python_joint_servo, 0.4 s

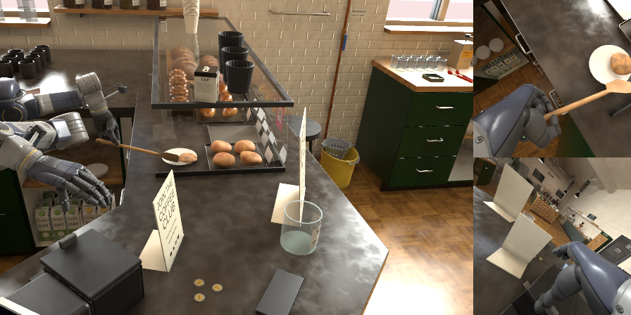R joints -6 109 61 100 -55 -99 -68, 457 -472 201, 36 -11 -93, 88 -29 38, 96, tips 15 -12 123, 21 106 124, 4 106 125, -13 107 122, -28 104 102. L joints 25 92 -61 99 82 -111 164, 468 47 71, 24 -64 -73, -10 -77 63, 1, tips 20 -34 107, 19 -56 108, 7 -45 62, -10 -43 55, -22 -42 50. Torso joints 491. Camera 645 -1258 750, 17 86 -49, 98 -17 5
right.servo_j([-0.098, 1.901, 1.062, 1.748, -0.968, -1.732, -1.187])
right.gripper.move(0.096)
right.move_thumb(0.015, -0.012, 0.123)
right.move_index(0.021, 0.106, 0.124)
right.move_middle(0.004, 0.106, 0.125)
right.move_ring(-0.013, 0.107, 0.122)
right.move_little(-0.028, 0.104, 0.102)
left.servo_j([0.440, 1.602, -1.064, 1.729, 1.436, -1.942, 2.865])
left.gripper.move(0.001)
left.move_thumb(0.020, -0.034, 0.107)
left.move_index(0.019, -0.056, 0.108)
left.move_middle(0.007, -0.045, 0.062)
left.move_ring(-0.010, -0.043, 0.055)
left.move_little(-0.022, -0.042, 0.050)
torso.move(0.491)

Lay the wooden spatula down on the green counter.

right.servo_j([-0.098, 1.902, 1.061, 1.747, -0.968, -1.732, -1.186])
left.servo_j([0.617, 1.725, -1.172, 1.772, 1.468, -1.823, 2.518])
left.gripper.move(0.000)
left.move_thumb(0.021, -0.043, 0.103)
left.move_index(0.021, -0.046, 0.102)
left.move_middle(0.007, -0.045, 0.063)
left.move_little(-0.022, -0.042, 0.051)
